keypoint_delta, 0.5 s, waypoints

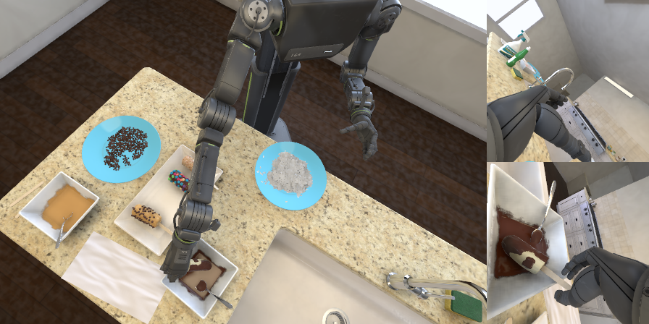R -120 786 15, -44 90 -5, 1 -5 -100, 27, tips 13 19 105, 20 58 106, 5 59 105, -9 34 55, -18 33 50. L 399 644 352, -76 -13 -64, -65 9 75, 81, tips 13 10 103, 18 -89 104, 3 -89 105, -11 -90 102, -24 -88 86. Camera 870, 9 92 39, 100 -10 0

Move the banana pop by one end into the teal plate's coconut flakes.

R499503500500500483499501518t499508500i500489500m500491500r500500500l501500500 L500500500501500500501500500
